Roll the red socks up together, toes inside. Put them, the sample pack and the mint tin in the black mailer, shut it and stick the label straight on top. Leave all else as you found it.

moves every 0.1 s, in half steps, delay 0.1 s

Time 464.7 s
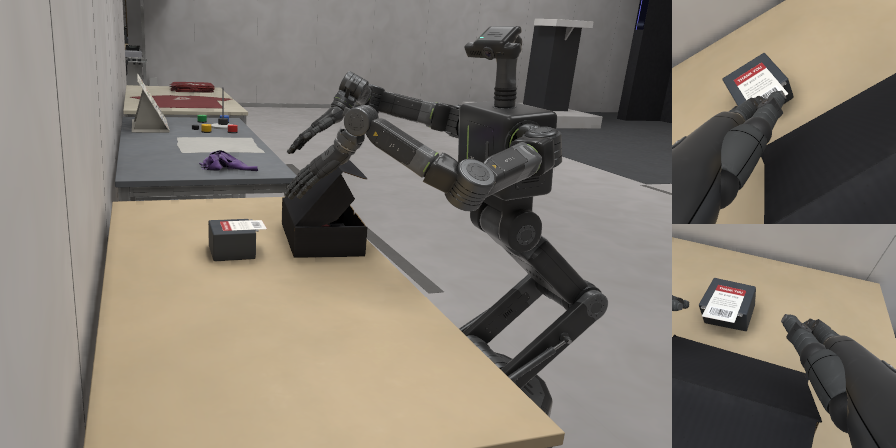C518 R498587690518594469402515488029t556604574i527643597m504653602r482645598l460623585e530554782 L499604642522594527597476504030t556396574i527357597m504346602r483355597l460377585e579581607

R505474442540482499500e497450383 L462514516467542483500
R506480448538482500500 L468514515469538483500
R503482459529486501500t499500500 L476510512476530488500
R504490473520490501500 L483504509483520493500
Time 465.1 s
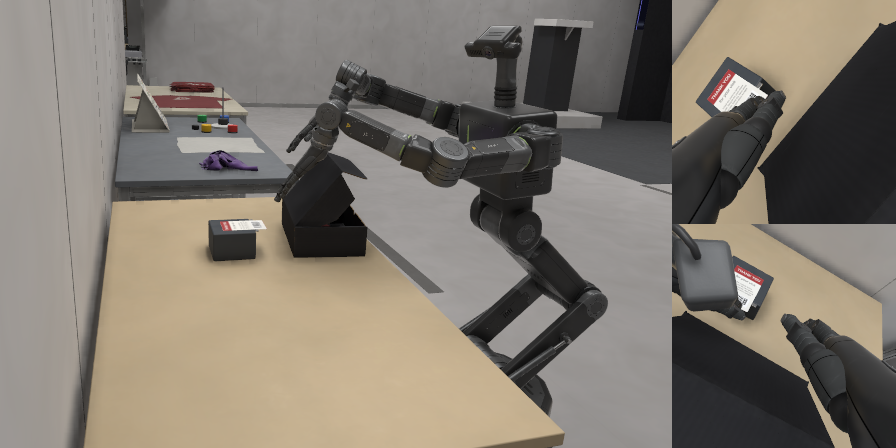C518 R498584681521598494404520481030t557603574i527643597m504653602r482645598l460623585e530547765 L493607644536593502592464487030t556396574i527357597m504346602r483355597l460377585e571573620

R504492487t498501500 L492502503491512497500
R503496495504498501500
Rt499500500
Rt499500500
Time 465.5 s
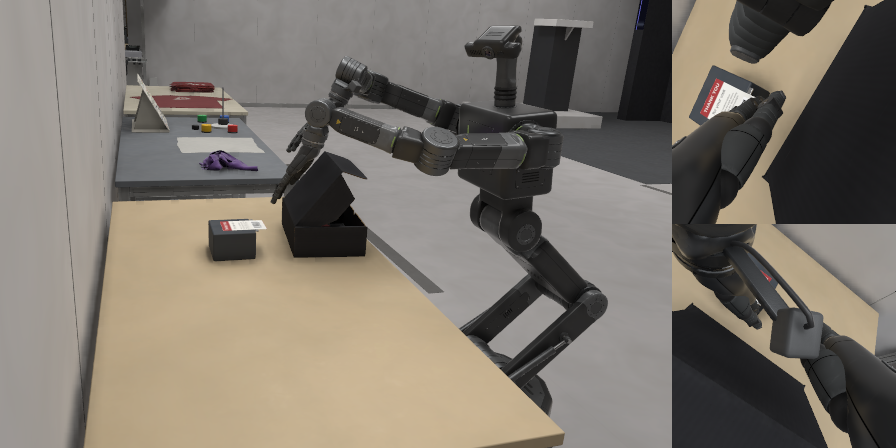C518 R498583678521598505405521479029t556604574i527643597m504653602r482645598l460623585e531545757 L491607644540591491589459480030t556396574i527357597m504346602r483355597l460377585e567570627

L502498502
Rt501500500
hold
L503498504
